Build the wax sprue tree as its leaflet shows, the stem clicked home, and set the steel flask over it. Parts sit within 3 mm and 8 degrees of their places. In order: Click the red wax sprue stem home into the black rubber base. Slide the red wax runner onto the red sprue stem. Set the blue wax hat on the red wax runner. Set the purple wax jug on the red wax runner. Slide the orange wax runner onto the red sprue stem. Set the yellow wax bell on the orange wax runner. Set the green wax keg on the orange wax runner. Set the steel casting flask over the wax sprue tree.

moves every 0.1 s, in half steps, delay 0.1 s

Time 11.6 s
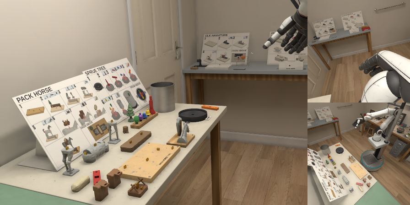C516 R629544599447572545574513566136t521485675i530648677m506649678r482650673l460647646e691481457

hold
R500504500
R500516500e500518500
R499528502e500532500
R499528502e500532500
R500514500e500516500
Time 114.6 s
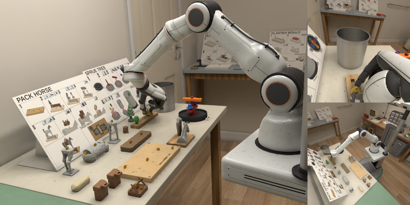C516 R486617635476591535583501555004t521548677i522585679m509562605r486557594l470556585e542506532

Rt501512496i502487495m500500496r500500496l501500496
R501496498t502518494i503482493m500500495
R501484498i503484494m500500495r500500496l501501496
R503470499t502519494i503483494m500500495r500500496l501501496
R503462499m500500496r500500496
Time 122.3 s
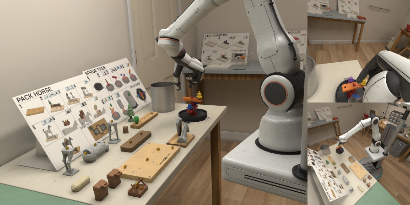C516 R529587620483594531590501544025t521534676i522599677m509562605r486557594l470555584e574480511

R409524483496494498500
R407526482495494497500
R407526482494494499500
R407524482494494499500
R408524484496492500500
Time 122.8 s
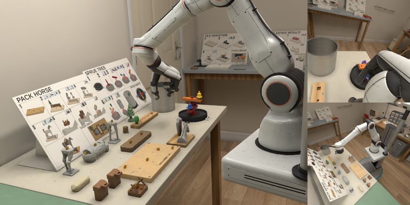C516 R503594615485595526588500548025t521534676i522599677m509562605r486557594l470555584e559487518

R408526484496492500500
R410526483496494500500
R415528483496496498500
R423530485496494498500
R447528490496494500500
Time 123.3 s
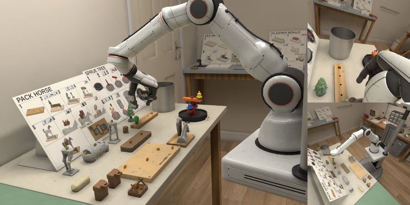C516 R478602610488597522585499552025t521534676i522599677m509562605r486557594l470555584e542500522

R471524495496494500500
R491512500
hold
hold
hold
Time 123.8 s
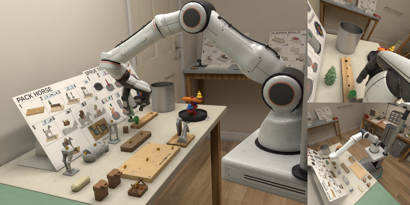C516 R472606609488597519584500555025t521534676i522599677m509562605r486557594l470555584e536506523

R504514502t500502500
R504528502t500503500i499498500
R504538500
R504536500t500501500i500501500
R503530499t500507499i501495499m500500498r500500498l500500498
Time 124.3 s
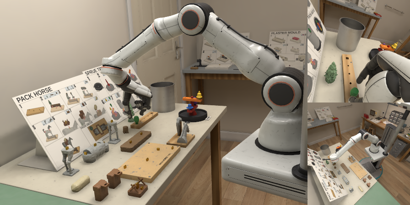C516 R472613609487597519584500555022t522537676i521598677m509562605r486557594l470555584e535508524

R502522501t500499500i500501500m500500501r500500501l501500500
R502510501t500505499i500494499m500500499r500500499l500500499
Rt500497501i499502501m500500501r500500501l500500501
R503498499t500501500i500499500
Rt500507499i500494499m500500497r500501497l501501497
Rt500503500i500497500m500500501r500500501l501500501
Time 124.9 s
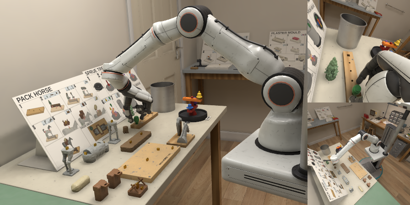C516 R472617609487597519584500555019t522539676i522597678m509562605r486557593l470555584e534510525

Rt499502501r500500501
Rt499500501i499500501
Rt500503501i500497501
Rt501504500
Rt500505500i500495500
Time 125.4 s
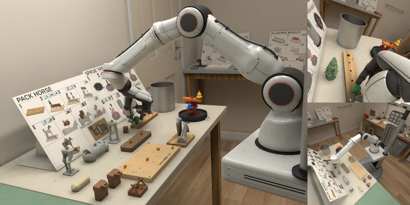C516 R472617609487597519584500555012t521544677i522593678m509561605r486557594l470555585e534510525

Rt500505500i500494500
Rt500501500i500498500
Rt501507498i501492498m500500498r500500498l500500498
Rt501514495i502485495m500499495r500500496l500500496
Rt502519493i503481493r500500496l501500496
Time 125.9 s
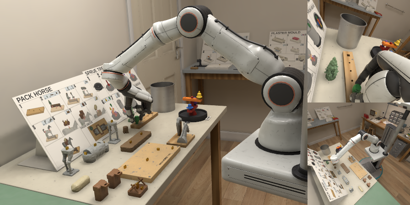C516 R472617609487597519584500555007t521547677i522589679m509562605r486557594l470555584e534510525

R503496499i503482494m500500495r500500496l501501496
R503484499t502520494i503482494m500500495r500500496l501501496
R503470499r500500496
R502462501m500500496r500501496l500501497
R502462501m500500496r499501496l500501497
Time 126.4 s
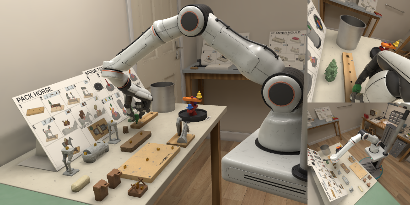C516 R473614609487597519584500555005t522547676i522587678m509561597r486557587l470556578e535508524

R503476499
Rm500500496r499501496l500501497
hold
Rm500501497r500502498l500501498
R504496500
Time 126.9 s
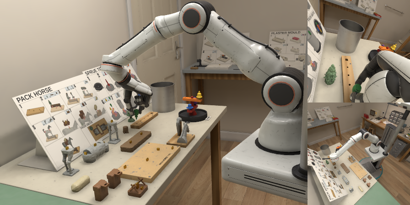C516 R473609609487597519584500555005t522547676i522587678m510561591r486558581l469558573e536506524

R522488509m500502498r500502499l500501499
R545480517500502500500
R570470525500506500500
R587464531500508500500
R596460535501508498500
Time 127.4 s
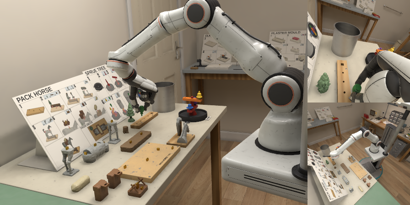C516 R481606612488597519585500553006t522547676i522587678m510564589r486560580l469560572e541502524

R598458536501506498500
R596460535501508498500
R596460535502508496500
R598460536502508496500
R599462534501508498500
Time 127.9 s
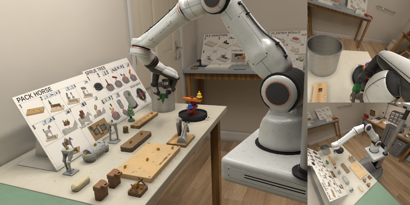C516 R507595623489597521588499548006t522548676i522587678m510564589r486560580l469560572e556491524

R597472533502508496500
R591484533502508496500
R560506522502508496500
R531520510502508496500
R513518502
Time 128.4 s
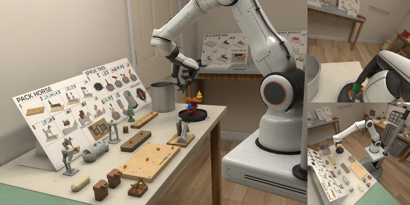C516 R531590632492597522591498542006t522548676i522587678m510564589r486560580l469560572e566487524

R504506500
hold
hold
hold
hold
hold
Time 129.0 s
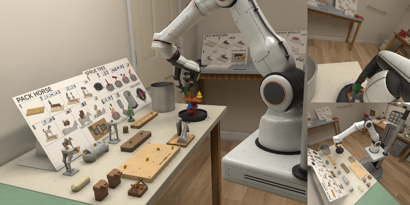C516 R533592632494597523592497540006t522548676i522587678m510564589r486560580l469560572e565488526

R499498497
hold
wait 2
R503500499499500502500
R503502499
R501504498
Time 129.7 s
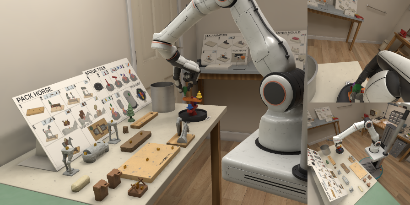C516 R532592632493597522592497540006t522548676i522587678m510564589r486560580l469560572e565488526

R501506498
R501508498
R501508498
R501508498
R501508498
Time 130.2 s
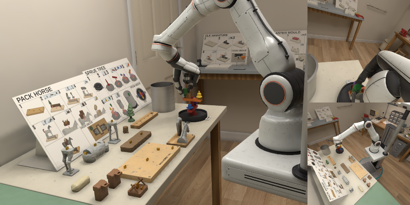C516 R532595632493597522592498540006t522548676i522587678m510564589r486560580l469560572e565489526

R500508500499500497500
R498508499
R498506499499500497500
R501500498
hold
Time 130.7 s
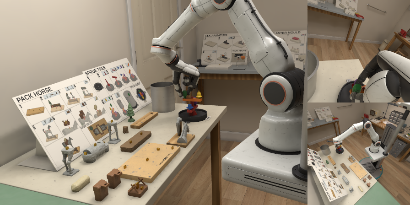C516 R532597632495598521592496540006t522548676i522587678m510564589r486560580l469560572e563490528

hold
Rt502515496i502487496
Rt501505499i501496499
Rt500499500i500501500
Rt500499500i500501500
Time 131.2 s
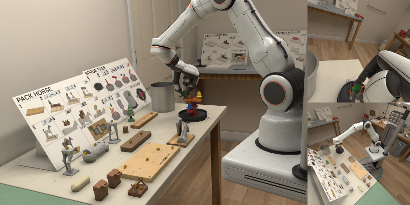C516 R532597632495598521592496540008t522547677i522588678m510564589r486560580l469560572e563490528

Rt500498500i500501500
Rt500498500i500502500
Rt500493500i499505500m500499502r500499502l500499502
Rt500493500i499506500m500500503r500498506
Ri499504500m499498510r500498505l501497507
Rm499499507r500498509l502496506
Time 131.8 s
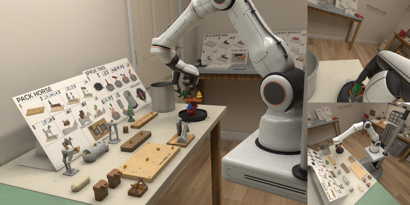C516 R532597632495598521592496540017t521540677i522594678m510563591r486559582l468559574e563490528

R501496498t500498500i500501500m500497507l501498507
R501488498t500496500i500503500m500498505r500499506l501500505
R501476498m500499505l500501504
R501460498r500500502l501500502
R503454499m500501502
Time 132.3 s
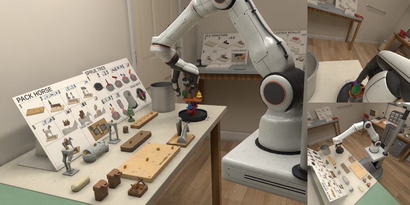C516 R532595632495598522592496540023t521535677i521599678m509559602r486557592l470556583e564489527

R503460499m500501502
R503470499l500500501
R501484498m500501502
R501494498m500501502
hold
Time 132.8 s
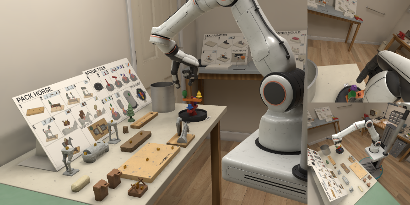C516 R532586632495598521592496540024t521534677i521600678m509561604r486557593l470556585e566487525

hold
Rt500498500i500502500m499501501
Rt500488502i501513502m499502515r499500504l501499501
Rt500471502i500531502m498514544r499503537l502496518
Rt501463500i505535500m497553565r496538571l499513553
Rt501465497i503531496m497582552r495583569l490558566
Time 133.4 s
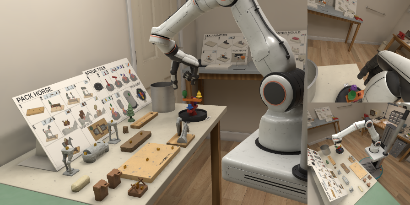C516 R532586632495598521592496540061t521514679i522624681m507568639r486555619l471551598e566487525

Rt500477496i506518497m499570524r496579538l488587540
Ri505510498m500534504r501544509l492573505
Rm500511499r502518498l499537490
Rt500499500r501511498l500513494
R502498501t500508502i500494502m500498500r500504498l500499500
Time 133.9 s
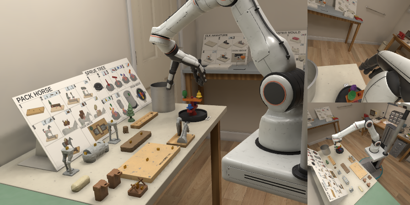C516 R532586632495598521592496540136t521484675i530649677m505648678r483644674l460645647e566487525

R498496517503506504500t500515502i500489501m500491500r500493499l500492504
R494494535505512509500t500515501i500488501m500488500r500489500l500493504
R491492551506516514500t500511500i500490499m500488500r500489500
R487488565508520520500t500510499i500490499m500488500r500488500l501496502
R485488573508522520500t500512500i500489500m500488500r500489500l501493503
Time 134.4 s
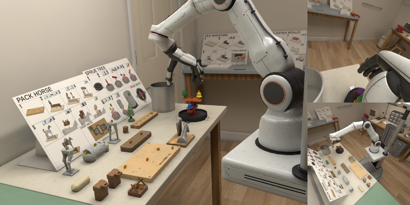C516 R529585641490596526595502530110t521502677i530633678m505635678r482634673l460638650e564490529

R483488576509520518500t500512500i500487500m500488500r500488500l501491504
R483490581509520518500t500512500i500487500m500488500r500488500l500490503
R482492583509520518500t500510500i500488500m500488500r500488500l500490502
R485498573510522520500t500509500i500488500m500488500r500488500l500489501
R488502557510522520500t500509500i500488500m500488500r500488500l500488500
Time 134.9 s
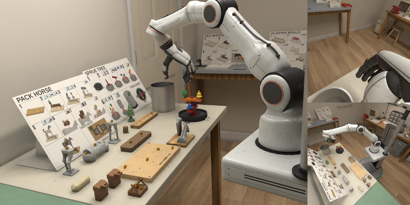C516 R524583664480592535598517511072t521520677i530613678m506615678r483615673l461623655e558505544

R492506536511520519500t500509500i500488500m500488500r500488500l500490500
R496510518510518516500t500509500i500488500m500488500r500488500l500490500
R500506504508510511500t500509500i500489500m500488500r500488500l500489500
Rt500509500i500495500m500495500r500495500l500490500
Rt500508500i500497500m500495500r500496500l500490500
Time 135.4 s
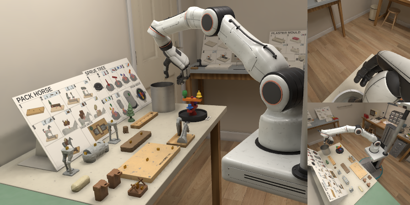C516 R522585672475586545595530497039t521534677i530594678m506595678r483595673l461604655e557512550

Rt500503499i500497499m500498499
Rt500501500i500499500m500498500l500499500
Rt500502500i500499500l500499500
R501506498t500501500
R501522498t500504499i500498500m500498500
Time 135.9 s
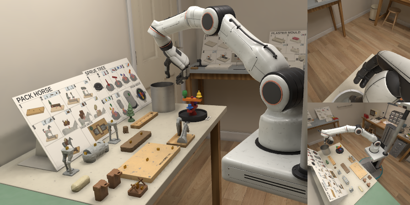C516 R522584672474586545595530498031t522540677i530592678m506593678r483593673l461597655e558511550

R502538496t500501500i500501500m500499500
R502546496i500501500
R501548498499500502500m500501500
R501550498
R501544498
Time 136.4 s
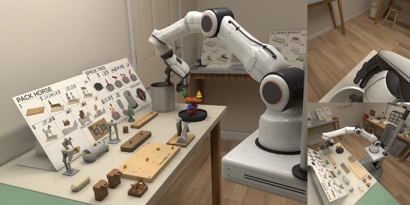C516 R522596672474586545595530497029t522541676i530592678m506592678r483593673l461596655e557513551

R502530496
R502516496
hold
R501500498
Rt500502500i500498500m500497500r500497500l500496500
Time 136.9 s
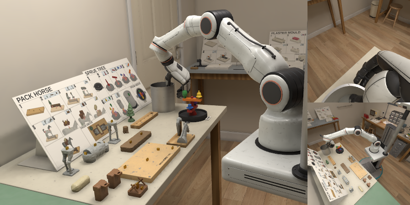C516 R522603671474586545595530497029t522541676i530592678m506592678r483593673l461596655e557515552

Rt500505500i500496500m500495500r500495500l500494500
Ri500496500m500495500r500494500l500494500
Rt500504500i500496500m500495500r500494500l500494500
Rt500504500i500496500m500495500r500494500l500494500
Ri500496500m500495500r500494500l500494500
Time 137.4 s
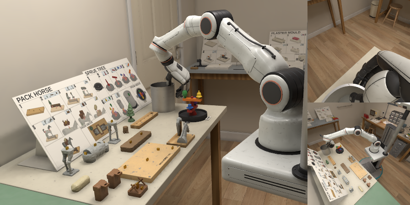C516 R522603671474586544595530497018t522547677i530587678m506586678r483585673l461588656e557515552

Rt499504500i500495500m500495500r500494500l500494500
Rt499504500i500495500m500495500r500494500l500494499
Rt500504500i500495500m500495500r500494500l501494499
Rt500504500i500495500m500494500
Rt500504500i500495500m500500499
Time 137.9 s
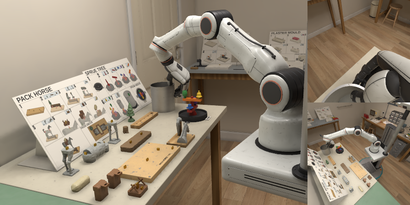C516 R522603671474586544595530497005t521553677i530580678m506579679r483576673l461578655e557515552

Rt500499500i500495500
Rt501507498i500497499m500496498r500497500l500497500
Rt502520493i499492496m501491497
Rt504533487i499485493m501488496
Rt504535485i499484493m501488495r501494497
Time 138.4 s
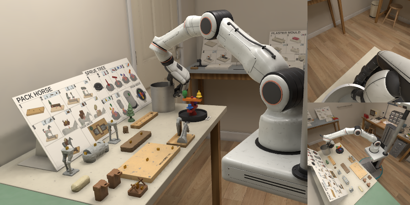C516 R522603671474586544595530497000t521555676i530574677m506578678r482573673l461574655e557515552

R501498498500500500500m501487494
Rt504534485
Rr500497498
Rm500487494r500497499
R501496498
R503484499
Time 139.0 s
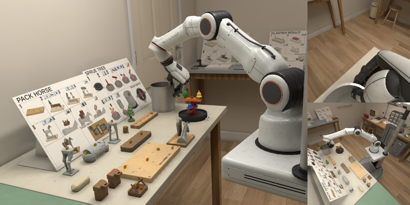C516 R522603671475586544596529497000t522556676i531574677m506577678r482571672l461574655e556516552

R501470498
R500454500
R501452498
R502466496
hold
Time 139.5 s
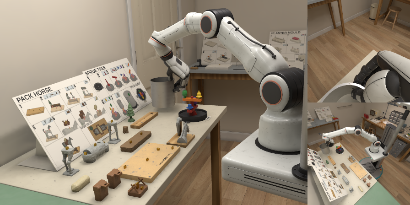C516 R522596671475586544596529497000t522557676i531574677m506577678r482571672l461574655e557514551

hold
R501494498
hold
hold
R501492498500500504500m501486493r501497499
hold
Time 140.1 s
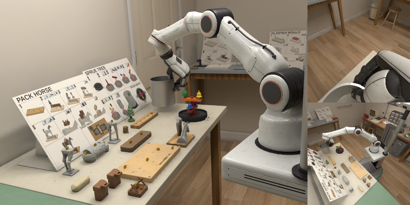C516 R522595671475586544596529497000t522557676i531574677m506577678r482571672l461574655e557513551

hold
R502492496
hold
hold
R502472496501496503500
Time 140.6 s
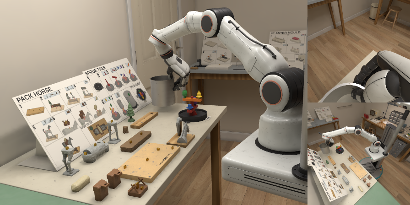C516 R522594671474586544595530497000t522557676i531574677m506577678r483570672l461574655e557513551

R504444495501490503500
R511414490501482503500
R521402479501476503500
R535402464501474503500
R549414448499474502500
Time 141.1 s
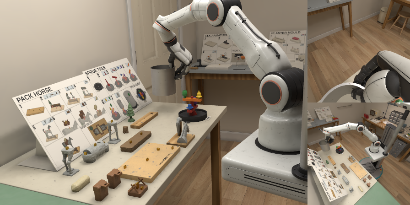C516 R525577669468586540595530512000t522557676i531574677m506577678r483570672l461574655e562503545

R562432437499474502500
R569446427499476502500m501485492
R571460421499480502500
R572468419497480501500
R571482421497480501500
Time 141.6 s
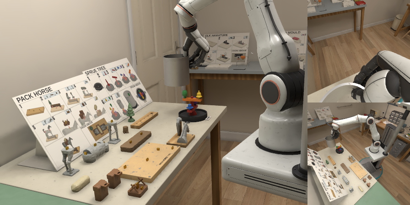C516 R542563650460586532589529534000t522557676i531574677m506577678r483570672l461574655e578483523

R567494430497478501500
R546510451497480501500
R526520475497482501500
R509514491
R504502497
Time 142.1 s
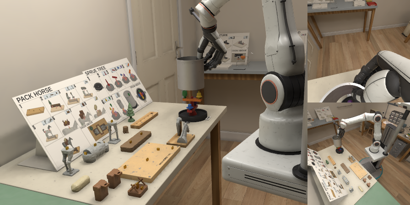C516 R554565636455586524581529550000t522556676i531574677m506577678r483570672l461574655e589476505

R501494498499500502500
hold
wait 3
R502496496
R502498496
hold
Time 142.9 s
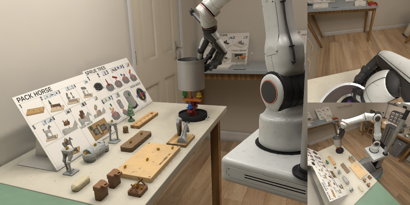C516 R554565636455586523581529550000t522557676i531574677m506577678r483570672l461574655e589476505

hold
hold
R501512498497500501500
R501530498i497485494m501484492
R501546498
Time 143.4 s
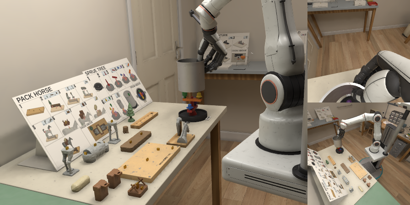C516 R554568636456587523582529550000t522557676i531574677m506577678r483570672l461574655e589476506

R501552498
R502556496
R502556496
R502554496
R502556496
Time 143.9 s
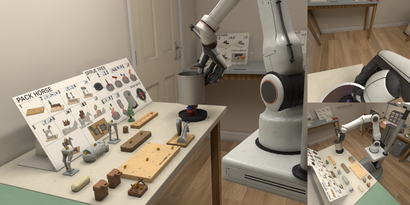C516 R554584637455587523582529550000t521556676i529574677m505576678r483570672l461574655e587477511

R502546496
R501532498
R502514496
R502502496
hold
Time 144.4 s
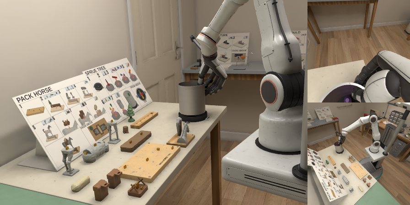C516 R554595637456587523582529550000t521556676i529574677m505576678r483570672l461574655e585479516

hold
R504500497497500505500
R504506495498500508500
R504508495
R504504497
R504500500t505534485i500486494m502484491r500499499
